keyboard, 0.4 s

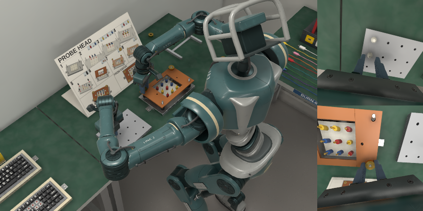R -73 1283 1121, 0 100 0, -43 0 -90, 25. L -203 1304 882, 0 100 0, 68 0 74, 28. Base. Camera 1357, -1 78 62, 100 1 0

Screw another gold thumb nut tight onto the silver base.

R> d1 z10
